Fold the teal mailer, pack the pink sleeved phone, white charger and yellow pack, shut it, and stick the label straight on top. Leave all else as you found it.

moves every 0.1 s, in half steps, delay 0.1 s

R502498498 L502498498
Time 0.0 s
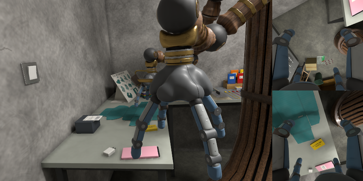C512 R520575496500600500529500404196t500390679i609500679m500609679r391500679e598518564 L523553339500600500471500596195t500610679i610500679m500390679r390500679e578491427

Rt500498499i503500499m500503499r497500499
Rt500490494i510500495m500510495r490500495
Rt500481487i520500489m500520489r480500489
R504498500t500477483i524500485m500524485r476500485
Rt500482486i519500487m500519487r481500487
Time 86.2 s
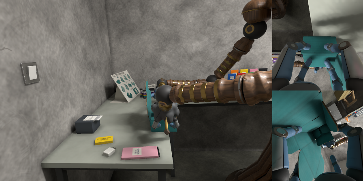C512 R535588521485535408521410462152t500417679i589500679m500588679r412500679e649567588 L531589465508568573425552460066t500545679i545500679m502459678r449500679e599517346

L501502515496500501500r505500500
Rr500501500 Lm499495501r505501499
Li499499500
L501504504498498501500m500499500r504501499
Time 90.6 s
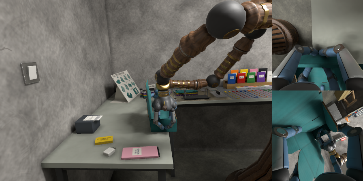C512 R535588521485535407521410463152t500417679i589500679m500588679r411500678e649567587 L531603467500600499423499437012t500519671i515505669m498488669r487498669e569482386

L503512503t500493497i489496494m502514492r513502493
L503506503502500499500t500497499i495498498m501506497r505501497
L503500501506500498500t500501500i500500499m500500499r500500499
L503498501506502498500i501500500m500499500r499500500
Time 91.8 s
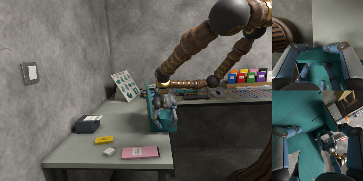C512 R535588521485535407521410463152t500417679i589500679m500588679r411500679e649567587 L531595468500600504422503437055t500540678i537501677m500465677r466499677e571476380

L499438498502492499500t500489501i490499501m500504501r507500501e505462490
L504462501499472498500t500489500i495500500m500505500r504500500
Rr501500500 L503484501497450497500t500495500i495500500m500505500r504500500
L505502502495438498500t500496498i493500497m500507497r507500497e496494512
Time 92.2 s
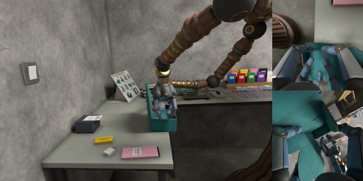C512 R535588521485535407521410463152t500417679i589500679m500588679r411500679e649568587 L532584467500600505429503429042t500530679i531500679m500468679r470500679e572470379

L505504502495434498500t500499500i499500500m500501500r501500500
L505504502495434498500t500497499i496500498m500505498r504500498e495492517
L504504501495438498500t500492497i489500495m500512495r510500495
L503500501497458499500t500501501i501500501m500499501r498500501
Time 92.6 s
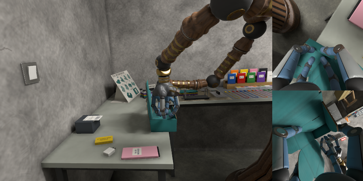C512 R535588521485535407521410463152t500417679i589500679m500588679r411500679e649568587 L533585467500600501477501403032t500526678i526500677m500475677r474500677e571468382

Li504500503r496500503
L500502500500498500500
hold
hold
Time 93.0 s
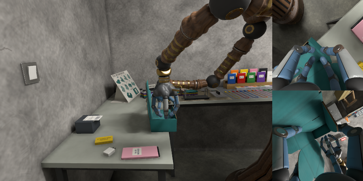C512 R535588521485535407521410463152t500417679i589500679m500588679r411500679e649568587 L533585467500600500490500401035t500528679i527500679m500473679r473500679e571468382

L501506502
L499514503500502500500
L498520501
L498524501
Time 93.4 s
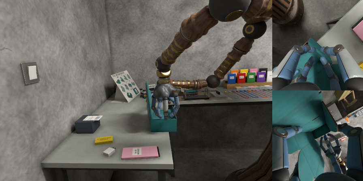C512 R535588521485535407521410463152t500417679i589500679m500588679r411500679e649568587 L533587467500600500489500401036t500528679i527500679m500472679r473500679e570469382

L500526500e496516508
R500526500 L499536498r499500501e496514512
L501542497r497500502e496522508
Rr500501500 L501548496i503499503r496499503
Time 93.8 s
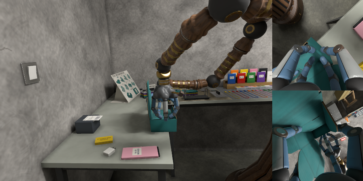C512 R535588521485534407522410463152t500416679i588500679m500588679r411500679e649567587 L533588468500600500489500401036t500528679i526501676m500472679r475501676e570470384

Ri500500501 L500556494i504498504r495499504
Ri501500500 L502560493
L502562493i504497505r494498505
R494506500500500500500 L494506500500500500500t500501500i505496506m500499500r492497506
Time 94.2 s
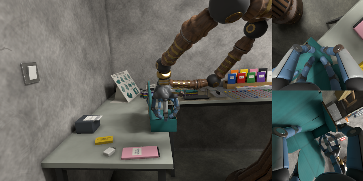C512 R535588521485534407523410463153t500415679i589500679m500588679r411500679e649567587 L533588468499600500489500401036t500528679i526502675m500472679r475502675e570471384

Li506495507r491496507
Rr500499500 Li507496505
Lr493498504
Rt500461488 Lr492499503
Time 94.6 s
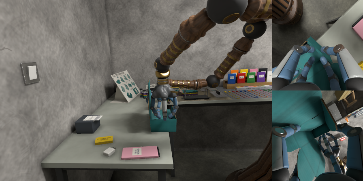C512 R535587521485534407523410463159t500410678i589500679m500588679r411500679e649567587 L532587469500600499489499401037t500529679i528500679m500472679r473499679e570470384

Li506498503
R499516503t500464489r500501500 L503514497i507498503
Rt500467491 L502514495502500499500
Rt500495500i495500501m500495501r505501501 L504510494
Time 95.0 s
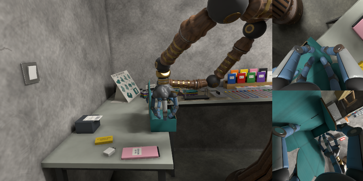C512 R535586521485534407523410464160t500409678i589500679m500588679r411500679e649567587 L532587468500600500489500401038t500529679i527499679m500472679r472499679e570470383

Rt500507501i488500501m500488501r512500501 L504506494i508499503r493501502e500498500
Rt500513501i480500501m500480501r520500501 L504498499502504499500i509500502r493501502
Rt500510500i481499500m500483500r517500500 L504488505500512500500
Rt500502500i491498500m500496500r506500500 L504486518501530502500r496501501
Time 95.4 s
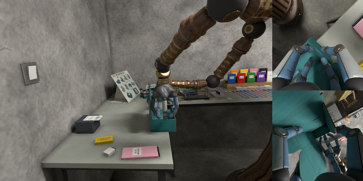C512 R534589521485535407522410463133t500420680i580503680m500573680r422501680e650567587 L532587468500600501486501401038t500529679i532498681m500472679r467499681e570469383

Rt500491499i509497499m500517499r490499499 L504488535501550502500i498501499r499501500e491506529
Rt500489500i514497499m500520499r486499499 L502494542501560502500i494502498r501500499e489508536
Rt500492499i514497498r486500498 L500498542501562502500r503500499e491510533
Rt500492499i505500499r495500499 L501502540501560502500r505500498e491518533
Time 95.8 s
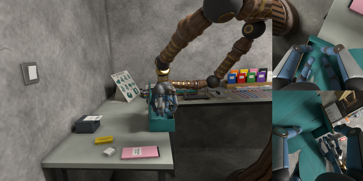C512 R534588521485534407523410463148t500418680i588500679m500585680r412500679e650568587 L532584476499600501450500413038t500529679i531500680m500472679r466500681e569469387

Rt500491499i499500500r501500500 L503508537501556502500i498500499e492522531
Rt500490499 L502528529503540501500r503500499e492530531
Rt500489499 L500550517503520501500
Rt500489499 L500566511501506502500
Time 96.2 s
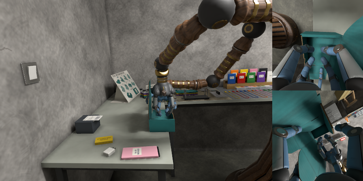C512 R534588521485534407523410463153t500416679i590500679m500588679r410500679e650567586 L532589484499600502423501437038t500529679i529500679m500472679r470500679e567472393

Rt500488498r501500500 L498572507
Rt500487498 L500564506e498546520
Rt500486498 L501554504e500534517
L500540500e500528513
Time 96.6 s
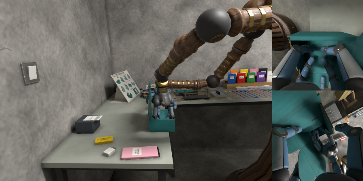C512 R534588521485534407523410463153t500416679i589500679m500588679r411500679e650567587 L532603485499600502422500437038t500529679i529500679m500472679r471500679e567483398

Rt500485498 L502530499e500524513
Rt500485498 L504536499
Rt500484498i501500500m500501500r499500500 L504548499i501500501
R498490501t500481497i504500500m500504500r496500500 L504552499
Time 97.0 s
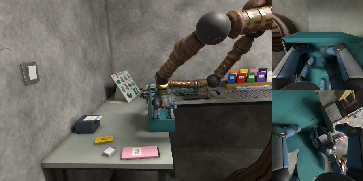C512 R535587521485534407524410463157t500412679i589500679m500589679r411500679e649566586 L531606485498600501422499437037t500528678i529500678m500471678r471500679e567485400

R498464501t500481497 Lt500502501i502500502m500499501
R498452507t500485497r496501500 Lt500498499i497500499m500503499r505500498
R498452513t500501500r498500500 Lt500494498i491500497m500510497r511500496
R503458527t500510502r500501500e499488526 Lt500489495i484500493m499516493r517500492
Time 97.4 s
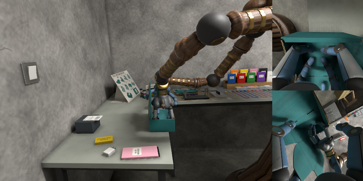C512 R535580522485534407523410463179t500394676i593500679m500592679r407500679e649566588 L531606485498600501422499437035t500527677i528499676m501472677r473500677e567486400

R507464544t500512503i499500500m500499500r501500500 Lt500485493i479501489m499522489r522501488
R511470555t500514502i493500500m500494500r507500500 Li484501491
R513472559500498500500t500513501i488500500m500489500r512500500 Lt500497501i493501497m500507497r507500496
R516478552508496504500t500510500i488500500m500489500r512500500 Lt500502504i499500500m500501500r502499500
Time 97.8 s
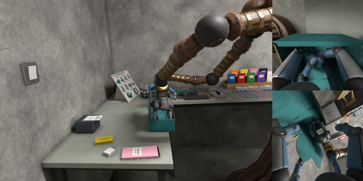C512 R536573532485534407522410463159t500410679i589500679m500588679r411500679e650564593 L530608485497600500422498437004t500513668i511500668m500489668r490501668e566487401

R520486538517494507500t500506500i488500500m500489500r512500500 Lt500504505i501499502m500499502r499499502
R522494526524490508500t500505500i488500500m500488500r500499500 Lt500505506i503499503m500497503r497499503
R524498521529488511500t500505500i488500500m500488500r497500500e501476534 Lt500506507i505499504m500495504r495499504
R526502518530488513500t500507500i488500500m500488500e503478533 Lt500507507i507499505m500493505r494499505
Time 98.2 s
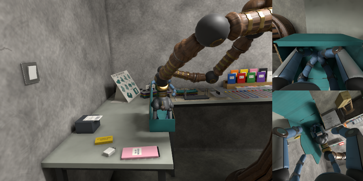C512 R541570540487546412530417452135t500419679i573500679m500574679r419500679e652560598 L530608485497600501422498437005t500513669i511501669m500489669r489501669e567486400

R523506517530488513500t500509500i488500500m500488500r499500500 Lt500509507i509499505m500492505r492499505
R521512516529488511500t500509500i488500500m500488500 Lt500511507i511499506m500490506r489499506
R518520515529488511500t500510500i488500500m500488500 Lt500512508i512499507m500488507r488499507
R515528512529488511500t500511500i488500500m500488500 Lt500512508i513499507m500487507r487499507
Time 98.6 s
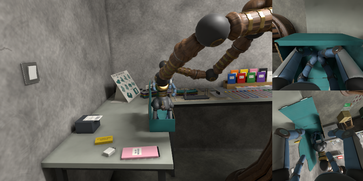C512 R546573545489564424542434438110t500430679i559500679m500559679r416500679e653557604 L530608485497600501422498437007t500514670i513501670m500488670r488501670e567486400

R513534512532488512500t500512500i489500500m500488500 Lt500512508r487499507
R511538513532488512500t500512500i495500500m500494500 Li513499507m500487507r487499507
R510538511529488511500t500513500i496500500m500496500 Li512499507
R512540509529490511500t500502499i497500499m500497499r504500500e508492512 Lm500489506r489499506
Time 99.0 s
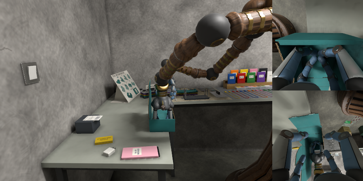C512 R549583549489581442554456428080t500448679i548500679m500547679r416500679e656555607 L530608485497600501422498437010t500516670i515501671m500486671r486501671e567486400

R512540509529490511500t500507497i486500496m500486496r517500500 Lt500510507i510499506r490499506
R509540507527490511500t500504500i499500500m500499500r503500500 Lm500490506
R507538502522492509500t500503501r504500500
R504536492515494505500t500502501r505500500
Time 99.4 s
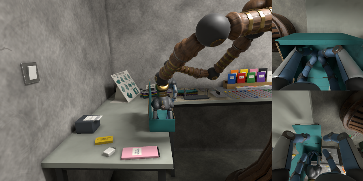C512 R551592551485589458563476426071t500453679i543500678m500543678r424500679e658555608 L530608485497600501422499437010t500516670i515501671m500486671r486501671e567486400

R498534482507498502500r512500500
R496522482r512500500
R497508492r512500500
Rr512500500
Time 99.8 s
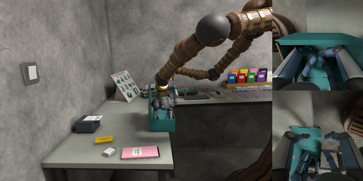C512 R551597549485591461564478426071t500454679i545500679m500545679r438500679e658557607 L530608485497600501422499437010t500516670i515501671m500486671r486501671e567486400

R499500498r512500500
Rr512500500
R497508484501500497500t500506498i491500497m500491497r508500498
R494518466501502496500t500500501i501500500m500501500r499500500
